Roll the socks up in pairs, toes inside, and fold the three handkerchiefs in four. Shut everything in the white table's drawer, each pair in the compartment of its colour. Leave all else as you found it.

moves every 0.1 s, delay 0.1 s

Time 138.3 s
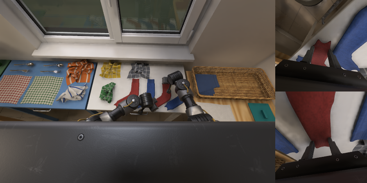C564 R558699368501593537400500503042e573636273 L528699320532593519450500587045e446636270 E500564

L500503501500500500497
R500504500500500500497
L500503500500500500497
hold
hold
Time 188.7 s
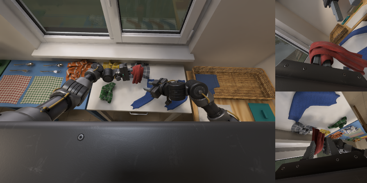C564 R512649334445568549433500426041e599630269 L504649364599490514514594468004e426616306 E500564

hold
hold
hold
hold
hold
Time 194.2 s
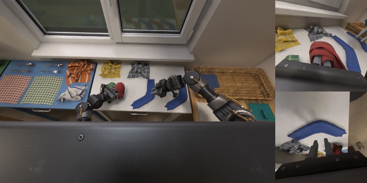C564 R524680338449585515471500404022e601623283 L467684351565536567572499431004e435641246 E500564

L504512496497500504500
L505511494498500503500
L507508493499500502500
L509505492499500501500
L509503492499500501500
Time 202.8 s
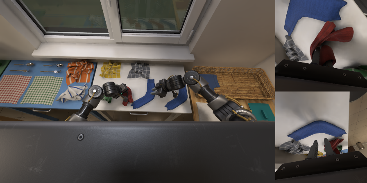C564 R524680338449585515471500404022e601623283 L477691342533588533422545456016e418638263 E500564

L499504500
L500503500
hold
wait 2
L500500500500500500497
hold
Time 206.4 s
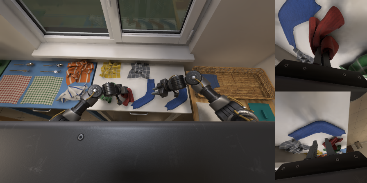C564 R525680338446583515473500404026e603622282 L476693345536586537407535508004e408634269 E500564

R501499499500499501500 L500499503508517505500
R501499499500499501500 L500499503508517505500
R502499500500500502500 L501499503508517506500
R502499500500500502500 L500500503508516506500
R502499500501499501504 L501499504508516506500
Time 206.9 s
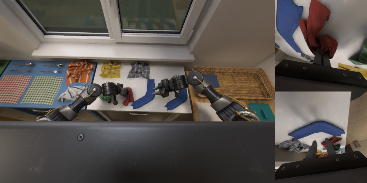C564 R526679338444581515474500403029e605622281 L477692347539584538412522542004e403631274 E500564

R502500500501499501500 L501499503509516506500
R501500500500499502505 L501499503509516506500
R501499499 L501499504509516506500
R501499500500500501500 L501499504510516506500e492493509
R502499500501500501500 L501500504510515505500
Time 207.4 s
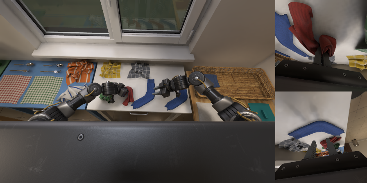C564 R527679338441580514476500403034e606622280 L477692349541582540427503568004e400628278 E500564

R502499500501499502503 L501500503509515505500
R502499500 L502499504509516506500
R501499500500500502500 L502499504509516506500
R501499500 L502499504510516506500
R501499500500499501500 L502499504510516506500
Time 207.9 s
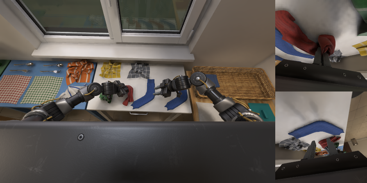C564 R528678338439578515476500403037e607622279 L478692351545579542450483585004e397624283 E500564

R501499500501499502500 L502500503509515506500
R502499500501499502504 L502499503509515506500
L502499503509516506500
R502499499500499501505 L502499504510516506500
R502499499500499502500 L502499504511515505500
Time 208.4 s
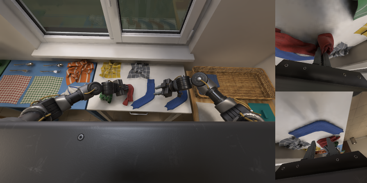C564 R529678338437576515478500403039e608622278 L479691353548577542480463591004e396621287 E500564

L502499504512514504500
R502499499500500502500 L502498504512514504500
R502499499501499502503 L502498504512514505500
R502499499501499502500 L502498504512514505500
R502499500 L502498504512514504500
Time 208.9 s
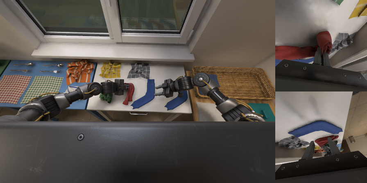C564 R530677338434574514479500402045e609621277 L480691355553572544508444583004e394619290 E500564

R502499499500500502500 L502497504512514504500
R502499499500499502503 L503497504513514504500
R502499499 L503497504513515504500
R502498499501499502500 L503496503512514504500
L503496502512514504500
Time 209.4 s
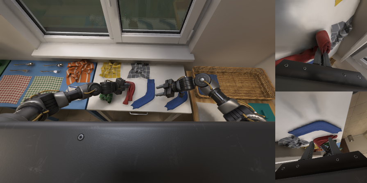C564 R531677337432572514480500402048e610621277 L482689357560566545532429562004e394617292 E500564

R501500499500500502503 L503497501512514505500
R501499499500500502500 L503496502513514504500
R501499499500499502500 L503496501513513503500
R501499499 L503495500514512502500e498496503
R500499499501499502503 L504494500516511500500e498498501
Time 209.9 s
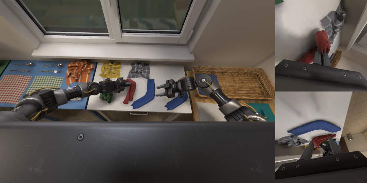C564 R531676337429569513481500402051e611621275 L483687358566561544550420534004e393614295 E500564

R500499498501499502500 L504493499517511499500
R500499498500499502500 L504492498516510499500
R500499499500499502500 L504491498516510499500
R500499499501499503503 L505490498516510499500
R500499499 L505490498516511499500
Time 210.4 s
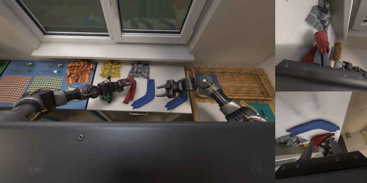C564 R531676336427567513483500401054e612621275 L485684358575548546554416502004e392614295 E500564

R500499499500500502500 L505489497516511499500
R499499499500499503500 L505489497516510499500
R499499499500499503504 L505489497516510498500
R500499499500499502500 L505489496517511498500
R500499499501499502500 L505488496517510499500
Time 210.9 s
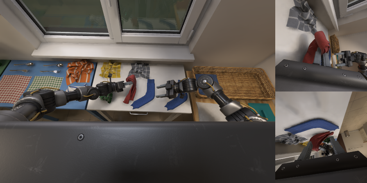C564 R531676336423563512484500401061e612621274 L488678356585532542548420464004e392614295 E500564

R500498499501499502500 L505488496517507497500
R500498498500499503504 L505487497518505495500
R500498498500499503500 L504488496518505494506
R500499499501499503500 L505487495518505494500
R500499499501499503500 L505486494518504494500
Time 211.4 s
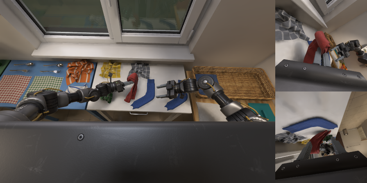C564 R531675335421560511486500401065e612621274 L491671355592514538537435434004e395616294 E500564

R500499499500499503504 L504486493518504494500
R500498498500499503500 L505485492518504494500
R500498498500499503503 L505483491518504494500
R500499498500499504500 L505480491518503495500
R499500499501499504504 L506477489518503495500
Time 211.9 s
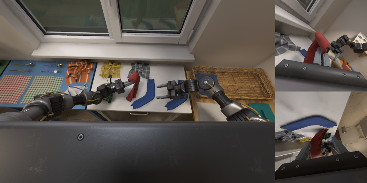C564 R531674335417556510488500401072e613621273 L493664351594494532526455415004e399619292 E500564

R497500498501499504500 L508472486518502494500
R496499498500499505503 L508467484518500494500
R496500498500498505500 L508464482518499494500
R496500498501498504503 L507462482517500494500
R496500498501499504500 L506461485516500495500
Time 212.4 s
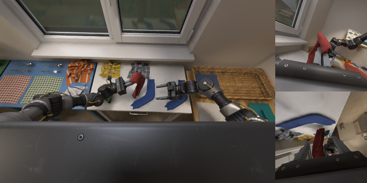C564 R530674334413548508490500400079e611622273 L497648343593474524521486403004e397618292 E500564

R496500498500499505500 L505463487514499497500
L503477492509499498500
R499500500 L501492497
hold
hold
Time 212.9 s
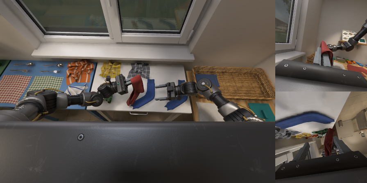C564 R528674333410543507492500400082e610622274 L499634338592465519522504403004e394615295 E500564

hold
hold
hold
R498500498501500502504 L502484496504499501500
R496500497501499504507 L505468492509498502500e488480514
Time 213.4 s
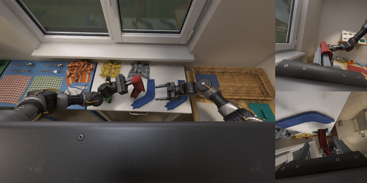C564 R528674333410543507492500400082e610622274 L499634338592465519522504403004e394615295 E500564

R495500497500499505500 L505460492511498502500e486476517
R496500498500499505506 L503462493511498500500e488480513
R497500499500499504500 L502469495509498500500
L501478497506499500500
R499499500501500501500 L500489498503500500500
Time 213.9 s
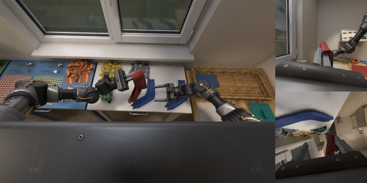C564 R526674332407535506494500400090e608623274 L501616334591463517526521406004e388605301 E500564

L500496499
R500500499
hold
hold
hold
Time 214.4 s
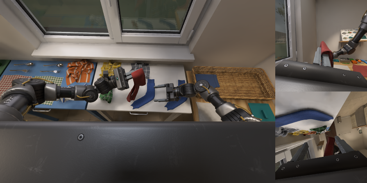C564 R526674332406534506494501400090e608623274 L501613334591463516526524406004e387603302 E500564

R500500500
hold
hold
hold
hold
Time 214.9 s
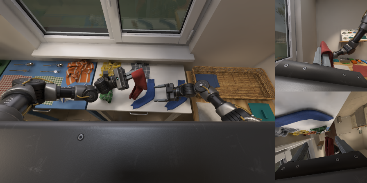C564 R526674332406534506494501400090e608623274 L501613334591463516526524406004e387603302 E500564

hold
hold
hold
hold
hold
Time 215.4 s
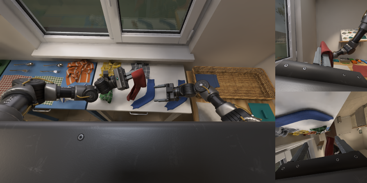C564 R526674332406534506494501400090e608623274 L501613334591463516526524406004e387603302 E500564

hold
hold
hold
hold
hold
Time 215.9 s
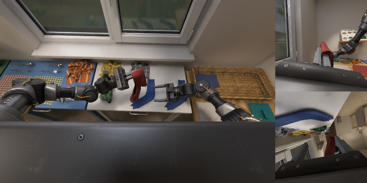C564 R526674332406534506494501400090e608623274 L501613334591463516526524406004e387603302 E500564

hold
hold
hold
hold
hold
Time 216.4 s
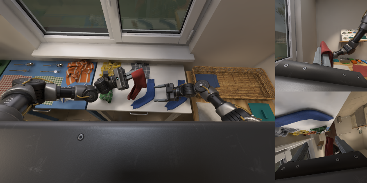C564 R526674332406534506494501400090e608623274 L501613334591463516526524406004e387603302 E500564

hold
hold
hold
hold
hold
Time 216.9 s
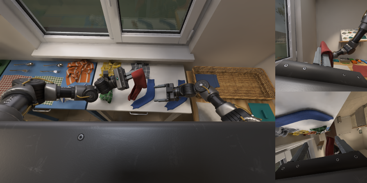C564 R526674332406534506494501400090e608623274 L501613334591463516526524406004e387603302 E500564

hold
hold
hold
hold
hold
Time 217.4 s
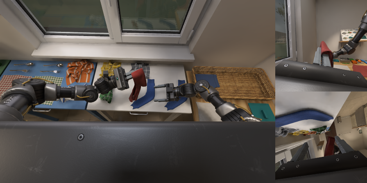C564 R526674332406534506494501400090e608623274 L501613334591463516526524406004e387603302 E500564

hold
hold
hold
hold
hold
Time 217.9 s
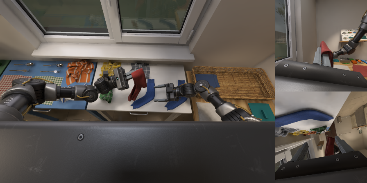C564 R526674332406534506494501400090e608623274 L501613334591463516526524406004e387603302 E500564

hold
hold
hold
hold
hold
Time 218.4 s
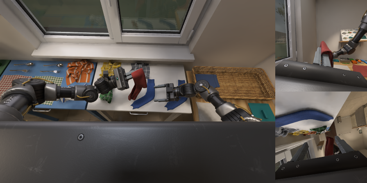C564 R526674332406534506494501400090e608623274 L501613334591463516526524406004e387603302 E500564

hold
hold
hold
hold
hold
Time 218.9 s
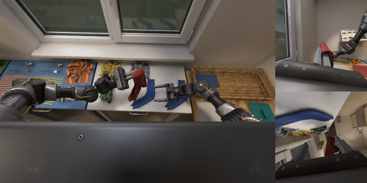C564 R526674332406534506494501400090e608623274 L501613334591463516526524406004e387603302 E500564

hold
hold
hold
hold
hold
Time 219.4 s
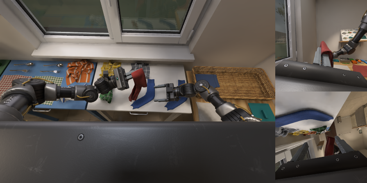C564 R526674332406534506494501400090e608623274 L501613334591463516526524406004e387603302 E500564

hold
hold
hold
hold
hold
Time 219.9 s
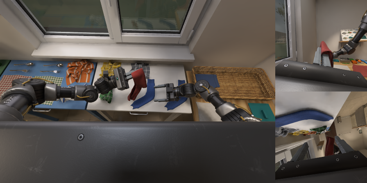C564 R526674332406534506494501400090e608623274 L501613334591463516526524406004e387603302 E500564

R494496499499497502500
R487491498499493505497
R480487498499490507500
R476485498499488509500
R474486497499487509500
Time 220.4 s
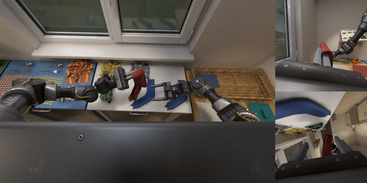C564 R520670331404527495504499400087e605623280 L501613334591463516526524406004e387603302 E500564

R473487496499487509500
R473490495498487509500e470484542
R474493496498487509495e465479544
R473496496499490506500e470485532
R471498494500493503497e475493517
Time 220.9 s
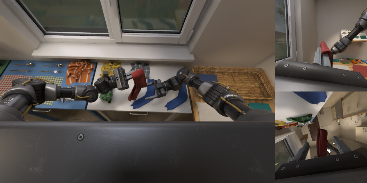C564 R507665329404511474526499403082e589616301 L501613334591463516526524406004e387603302 E500564

R470499489500495502500
R470499486499495502497
R472501485499495501500
R473500486500496501500
R478500488500497501500
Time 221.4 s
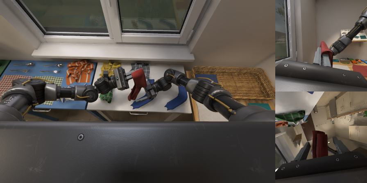C564 R491664324407506464536500407076e576615306 L501613334591463516526524406004e387603302 E500564

R485500491499498501500
R493500495
hold
L500500500
hold
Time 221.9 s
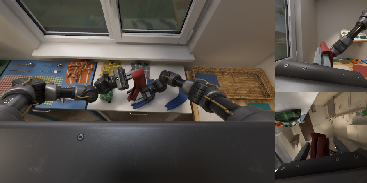C564 R485664320408505461539499408076e572616305 L501613334591463516526524406004e387603302 E500564

hold
hold
hold
R500500500
hold
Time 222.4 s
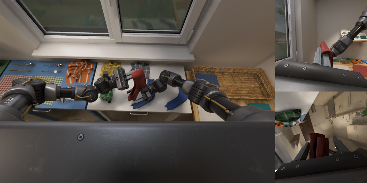C564 R485664320408505461539499408076e572616305 L501613334591463516526524406004e387603302 E500564

hold
hold
hold
hold
hold
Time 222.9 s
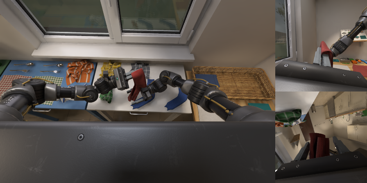C564 R485664320408505461539499408076e572616305 L501613334591463516526524406004e387603302 E500564

hold
hold
hold
hold
R498500499500500500497
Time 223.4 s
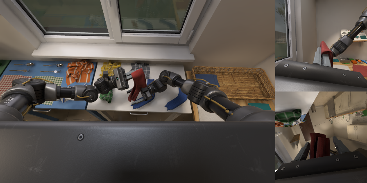C564 R485664320408505461539499408076e572616305 L501613334591463516526524406004e387603302 E500564

R496500498
R496500498
R496500498500500500497
R496500498
R496500498500500500497
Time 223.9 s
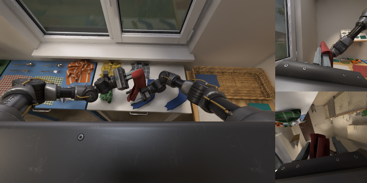C564 R483665319408505461539499408071e571616305 L501613334591463516526524406004e387603302 E500564

R497500499
R499500499501500500497
R500500500
R500500500500500500497
hold
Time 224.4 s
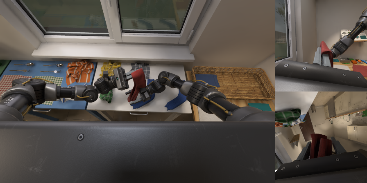C564 R482665319408505461539500408062e571617304 L501613334591463516526524406004e387603302 E500564

R500500500500500500497
hold
R500500500500500500497
hold
R500499500500500500497
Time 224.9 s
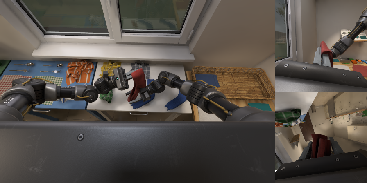C564 R482665319408505461539500408056e570617305 L501613334591463516526524406004e387603302 E500564

hold
R500500499500500500497
R500500500 L500500500498501500500
R501500501500500500497 L500500500494502499500
R502500502500501500500 L500501500490504498500
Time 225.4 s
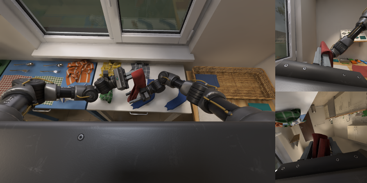C564 R482665319408505461539500408047e571617305 L501613334592463516525521406004e387603302 E500564

R502500502500502500497 L500502499486506497500
R503500502500502500500 L500501499483507497500
R503500503500502500497 L500501500482507497500
R503500503500502500500 L500502500483507497500
R502500503500502500497 L500502500483507497500
